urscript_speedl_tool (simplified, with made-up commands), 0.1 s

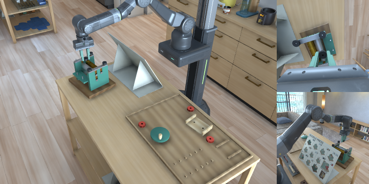R -315 852 1384, 0 100 0, -87 0 -48, 26. Base. Camera 1073, 0 63 78, 100 0 0

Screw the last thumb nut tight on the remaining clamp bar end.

speedl(in_tool([-0.222, 0.072, 0.010, 0.01, 0.02, -0.53]), a=5)
rq_move(224)
set_base([0.000, 0.000, 0.00])
